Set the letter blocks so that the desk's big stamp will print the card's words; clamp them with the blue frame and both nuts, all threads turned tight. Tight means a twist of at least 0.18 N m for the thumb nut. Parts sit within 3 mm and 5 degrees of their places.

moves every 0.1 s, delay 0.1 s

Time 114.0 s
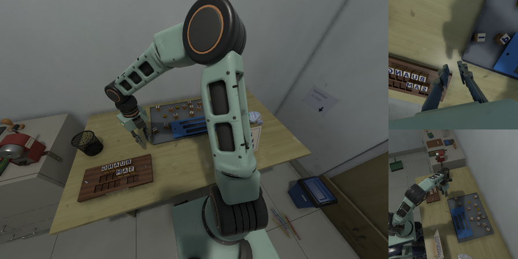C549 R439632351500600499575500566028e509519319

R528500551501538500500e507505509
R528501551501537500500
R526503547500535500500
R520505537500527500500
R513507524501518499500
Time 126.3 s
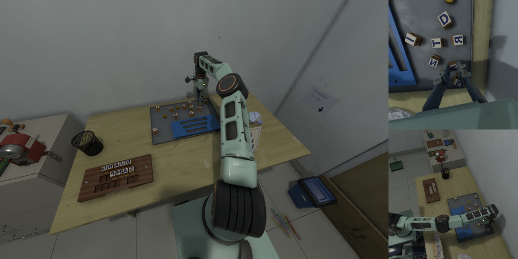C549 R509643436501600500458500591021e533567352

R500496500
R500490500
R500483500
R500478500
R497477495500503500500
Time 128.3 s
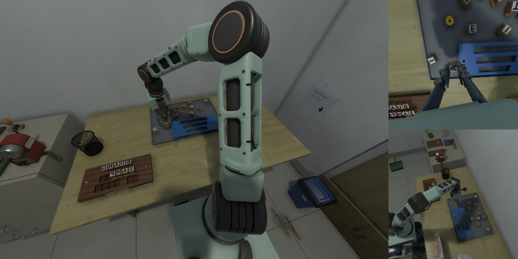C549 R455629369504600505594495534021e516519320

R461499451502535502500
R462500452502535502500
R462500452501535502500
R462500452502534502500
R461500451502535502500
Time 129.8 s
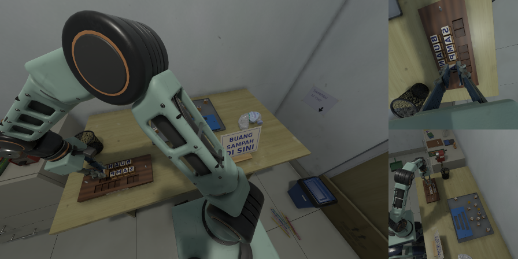C549 R402630304507599509528507404021e475519294

R500500501500500500500
hold
R501504500
R501511501e495502497
R501515501e493503495
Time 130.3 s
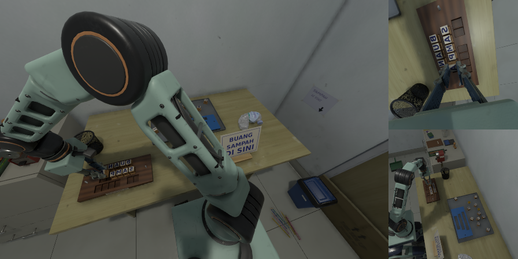C549 R403632304507599509528507404021e474519293

R500515500e493503495
R501512500e494502495
R500508500500500500500e495501496
R500505499e496501496
R498504496
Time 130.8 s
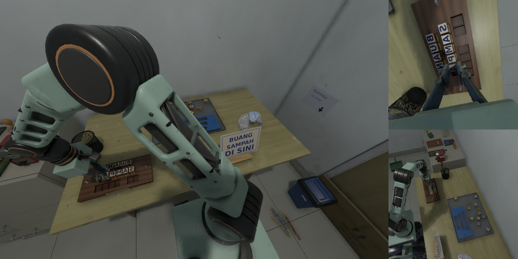C549 R402637304508599509528507404021e471520291

R498505496498500501500
R499506497495500503500
R502504501494500505500
R503504502494500505500
R502504502495500504500
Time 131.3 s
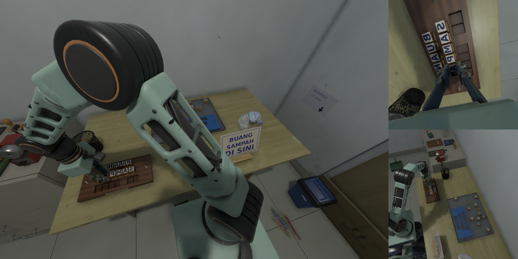C549 R403639304501600502527502404021e475519294

hold
hold
R501503500500500499510
R501503501500500499507
hold
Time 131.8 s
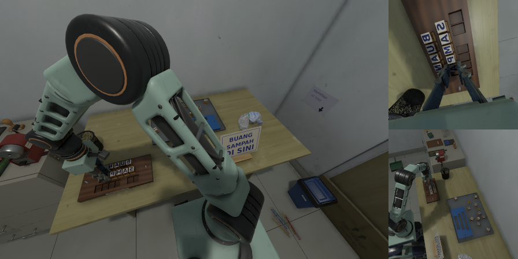C549 R403639304500600500527500404029e475519295

hold
R500499500
R500493500
R501486502
R504484509500498501500
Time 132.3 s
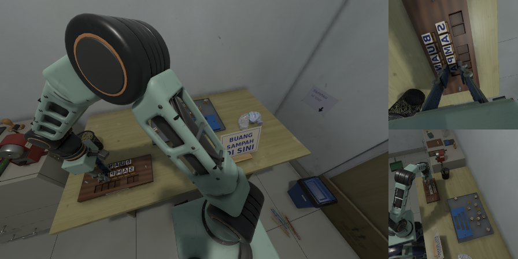C549 R403637305500600500527500404028e477518294

R509488519500496500500
R516493535500493500500
R522497548500491500500
R526499555500490500500
R526500555500490499500
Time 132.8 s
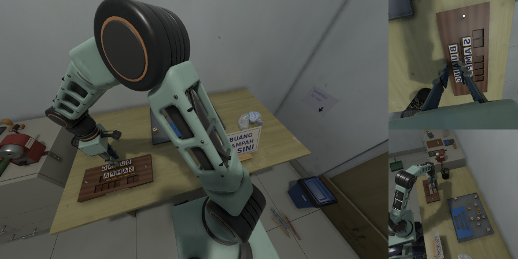C549 R413633324500600500540500408028e484517300

R527500556500490499500e516505524
R527500555500490500500e516506525
R527500556500489500500e515507524
R526500555500489500500e513509523
R526500556501490500500e513511523
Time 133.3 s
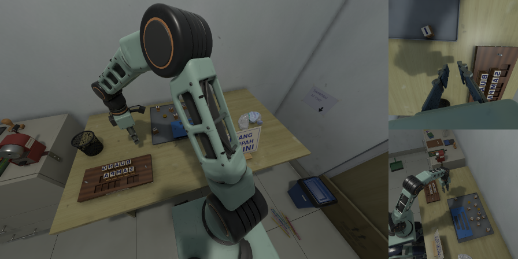C549 R428633354500600499557499418028e493520313

R526500556501490500500
R526500555501490500500
R527500556501490500500
R526500555501489499500
R526500555500489499500
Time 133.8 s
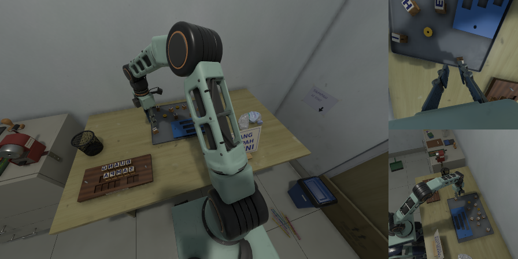C549 R442633384500600499572499430028e499528326

R526501556500490500500
R526501556501490500500
R526501554501490500500
R525502551501490500500
R519505540501492500500
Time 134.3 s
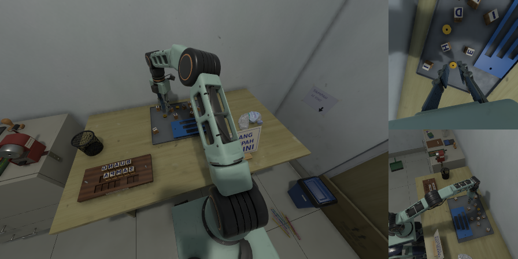C549 R456633413500600499584499445028e501546341

R512507527501495500500
R505505513
R502502504
hold
hold
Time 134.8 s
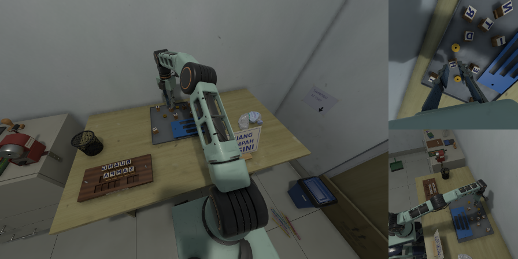C549 R460635421500600499586499449028e501552344

R499506500501500500507
R499513500
R499515500
R500513500e502505504
R500509500e503504503
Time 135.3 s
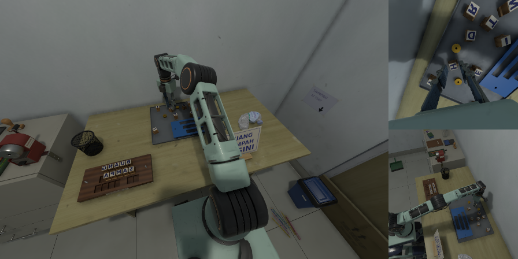C549 R460641421501600500586500449035e501554345

R500506501
hold
hold
hold
R500500500500500500465
hold
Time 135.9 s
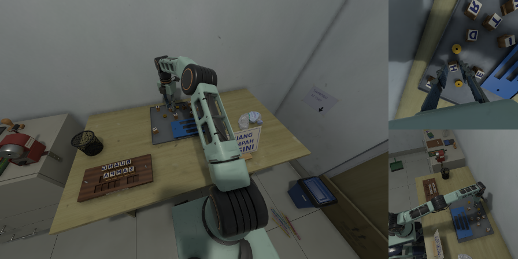C549 R460642421500600500586500449035e502554345

hold
hold
hold
hold
R500496500
R500490500
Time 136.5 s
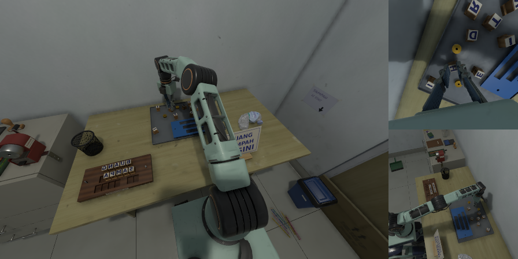C549 R460642421500600500586500449021e502554345

R500482500
R500478500
R497477494500497500500
R492480486500492499500
R486485472500484499500
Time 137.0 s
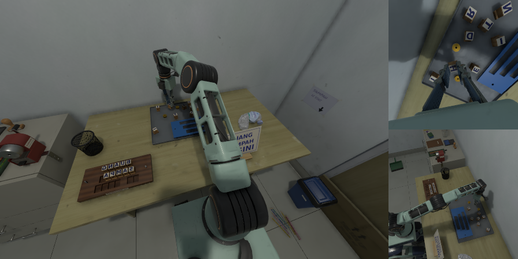C549 R459632419500600501588500452021e502548342

R478492458500476499500
R472496447500470499500
R470499443500468498500e502471479
R471500443500468498500e501477481
R471500444500467498500
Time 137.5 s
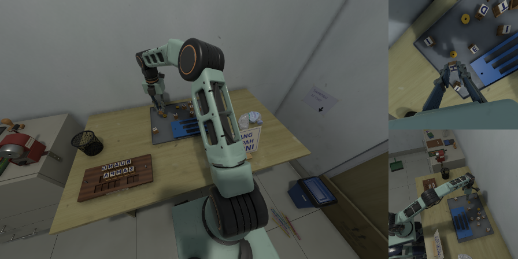C549 R445629394503600503600497500021e503532331

R470500443500467498500
R470500443499468498500
R470500443499468498500
R470500443499468498500
R470500444500468497500e488496491
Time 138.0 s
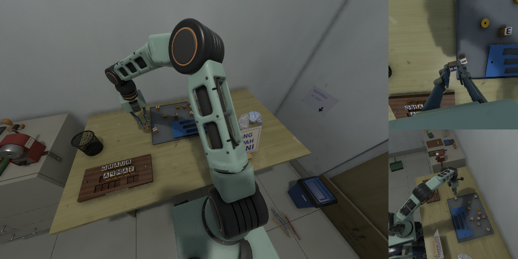C549 R429629364504600505582494557021e498525322

R470500443499468497500
R470501443499468497500
R470501443499468497500
R470500444499468497500
R470500443498467497500
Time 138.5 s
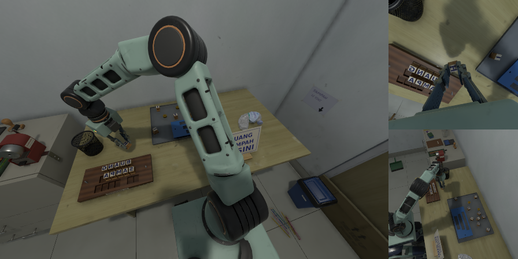C549 R412629333506600507533491594021e487525317

R471500445499468497500
R471501445499469497500
R475501453499474498500e474513493
R482502466499481498500
R490502480499489499500
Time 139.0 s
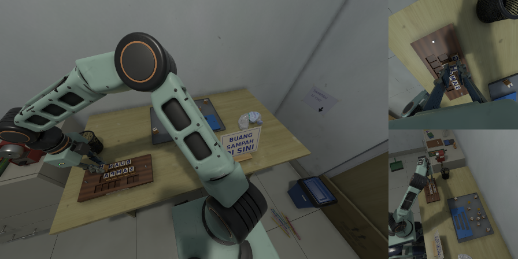C549 R397629305507599509479492597021e473531312

R496501492499495500500
hold
hold
hold
R500507500
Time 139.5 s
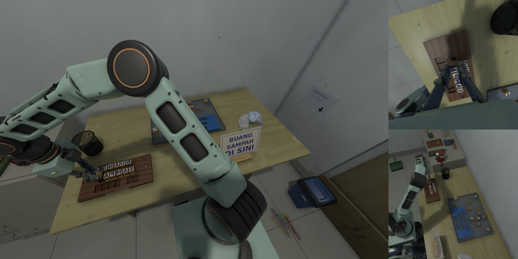C549 R396630302507599509472493596021e472532312

R500514500
R500516500
R500513500
R500510500
R500507500
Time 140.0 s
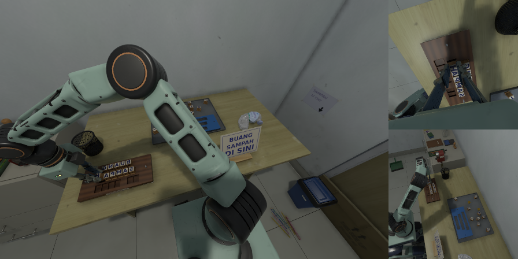C549 R396636302507599509472493596021e470534313

R499504498
R498502496
R499502498497500502500
R500503500495500504500
R501504502493500506500
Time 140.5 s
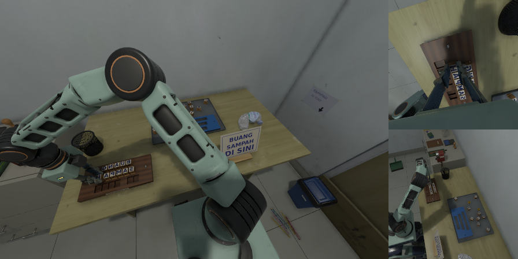C549 R395638302505600506472495596021e472534315

R501504502494500505500
R501503502
hold
R500501500500500500500
hold
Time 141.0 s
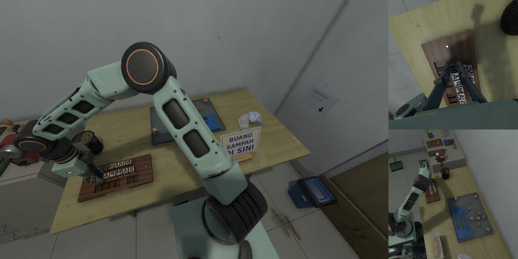C549 R396639302500600500472500596021e475534318

R500501500500500500510
R500501500500501500507
hold
R500500501500500500500
R500499501
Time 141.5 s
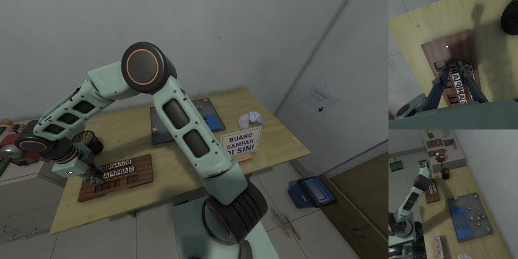C549 R396639302500600500473500596028e476534318

R500493500
R501485501
R506485508500502500500
R512489517500505500500
R521493531500508500500e523493510
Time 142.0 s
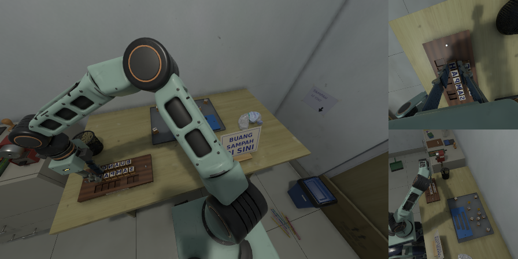C549 R398634305499600500475500597028e480531318

R528497542500511500500
R532499549500513500500
R533500549500513499500
R534500550500513499500
R533500549500513500500
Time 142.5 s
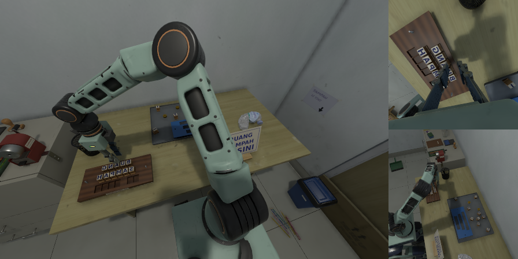C549 R414633328500600500496500600028e496527323

R534500549500513500500e527499510
R534500549500512499500e525502510
R534500550500513499500e522502509
R533500549501513499500e520502508
R533500549501513500500
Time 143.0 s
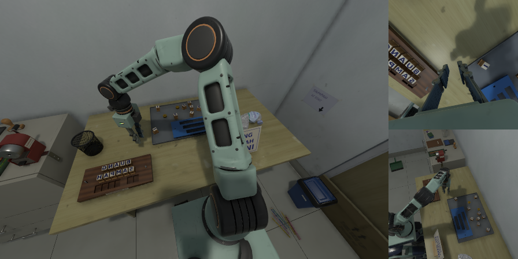C549 R432633355500600499521501598028e509527328

R533500549500513500500
R534500550500513500500
R533501550500513499500
R533500549501513499500
R533500549501512500500
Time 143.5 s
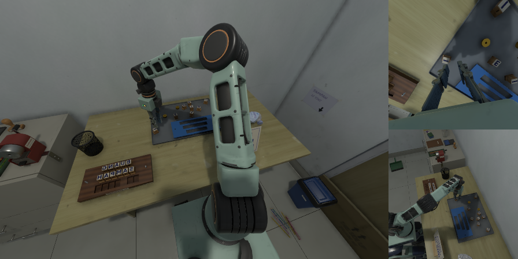C549 R450633381500600499544501590028e517532333

R534500549501513500500e511516513
R534501550500513500500e509520515
R533500550501513500500e505520515
R533500549501513499500e502522516
R532501548501513499500e500527517
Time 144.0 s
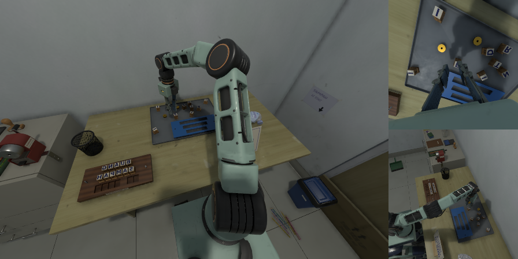C549 R469633408500600499564501577028e521542342

R531502546501512500500e497528516
R524505536501509500500e495526513
R515507524501506499500
R506506511501503499500
hold
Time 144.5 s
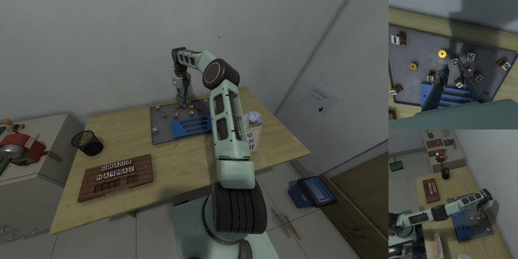C549 R482635426500600499576500565028e519555348

hold
hold
R500506501500500500507
R500513502
R500516501
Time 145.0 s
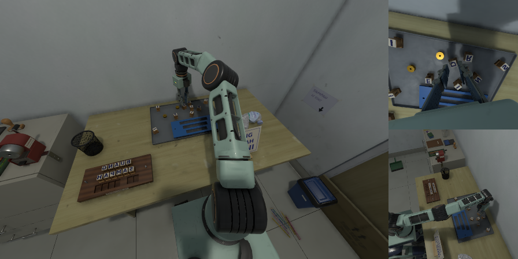C549 R482637427501600500577500564034e519556349

R500512500
R500509500
R500506500
hold
R500500500
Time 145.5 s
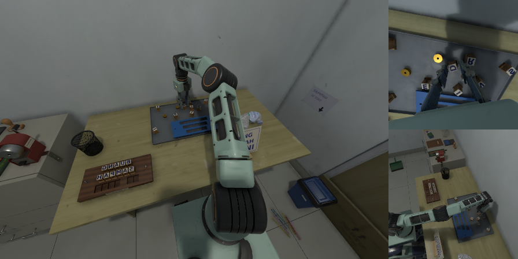C549 R482642427501600499576500564035e519557349

hold
hold
R500500500500499500465
hold
hold
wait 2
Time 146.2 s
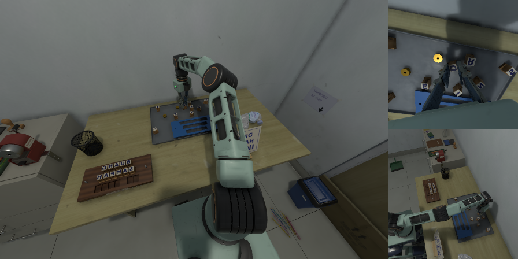C549 R482642427501600500576500565021e519557349

hold
R499497500
R500490500
R500482500
R500477500
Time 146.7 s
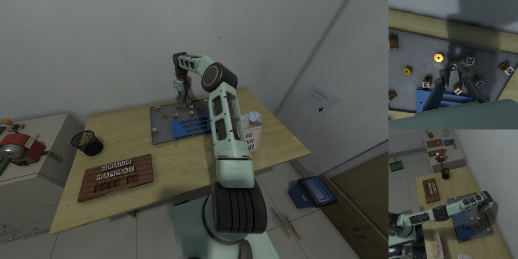C549 R482638427501600500576500565021e519556348

R498477495500499500500
R494480486500497500500
R489485471500493499500
R483491455499488499500
R479496445499485499500e512465478
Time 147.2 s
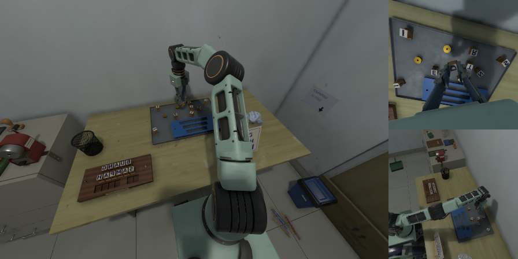C549 R477629416501600500569499573021e521542342

R478499441498484499500e509469478
R477500440498485499500e504472479
R476500439498485499500e500475479
R477500439498484498500e498478480
R478500441497484498500
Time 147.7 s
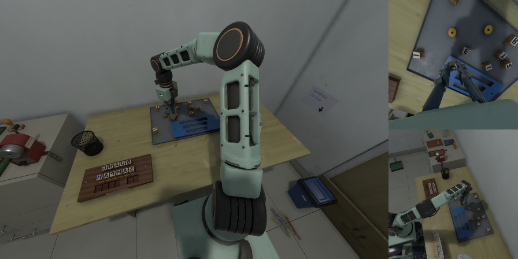C549 R465629383504600500545498589021e523527329

R477500441497484499500
R476500440498484499500
R477499441498485499500
R477500440497485499500e491491487
R478500440497484499500e489493490
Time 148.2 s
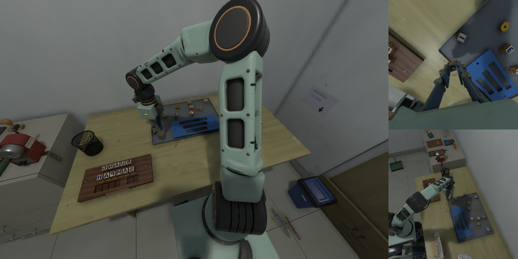C549 R452629352507600498517501599021e519519320

R477500441498484499500e487494490
R477500441498485499500
R477500441497485499500
R477500442497485499500
R478500442497485499500
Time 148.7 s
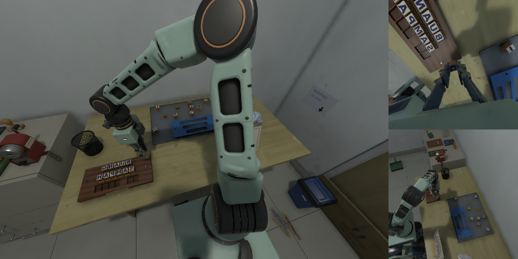C549 R439628320510600497488504599021e509516314

R481501450497487499500
R486502464498491500500e484505502
R492502480498495500500
R497501493499498500500
hold
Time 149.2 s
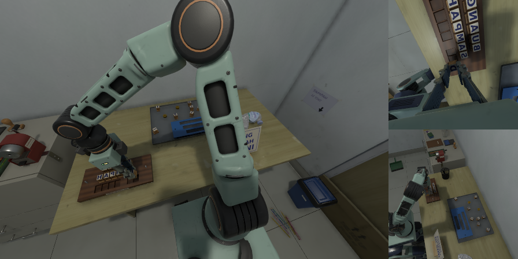C549 R433629303511599496473507596021e502517314

hold
hold
R500507500
R500515500
R500517500
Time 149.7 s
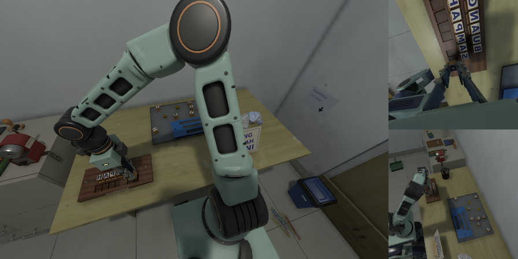C549 R433632303511599496473507596021e501519315

R500514500
R500510500
R500506501
R498503502
R496502502500499501500
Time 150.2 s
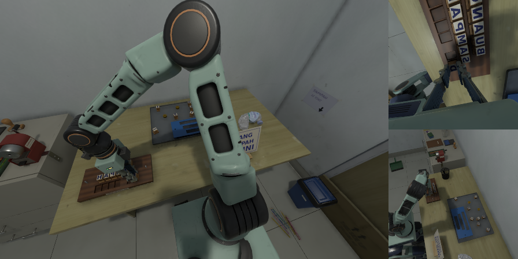C549 R433637303511599496473507596021e498520317

R497503502501499504500
R500503501503500506500
R502504500503500508500
R503505500502500507500
R502503500502500504500
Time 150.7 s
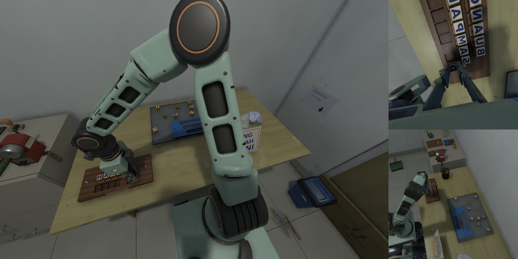C549 R433639303501600499472501596021e503517314

R501501500501500501500
hold
hold
R500501500500500500510
R500501500500500500507
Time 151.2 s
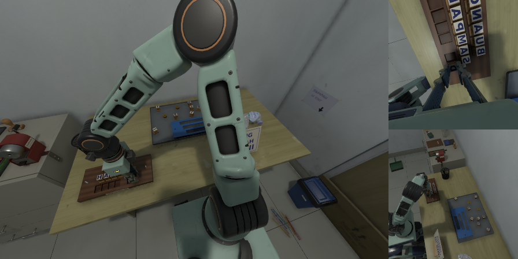C549 R433639303500600500472500596021e503516313

hold
hold
R500496500
R500488500
R500484506
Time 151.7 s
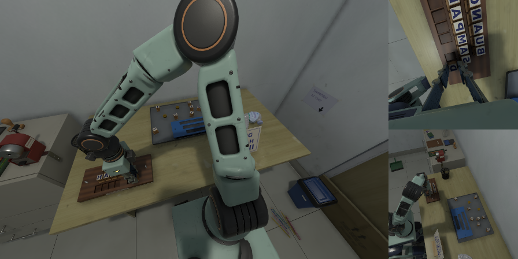C549 R433637303500600500472500596028e505515312

R501487516500501500500
R501492531500501500500
R501495548501501500500e511509517
R501498559501501500500e511513522
R501500564501502501500e509515523
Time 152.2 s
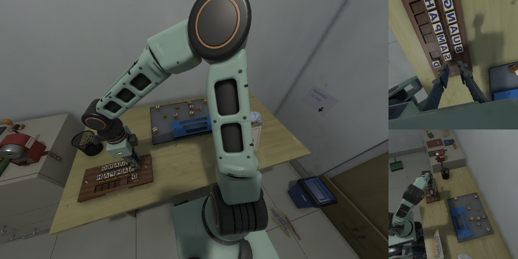C549 R434632322499600500474500597028e510518318

R501501564502502501500e507515522
R501501564e505517521
R501500564502502500500e503518520
R501500564502502501500e502520520
R501500564502502501500e500521520
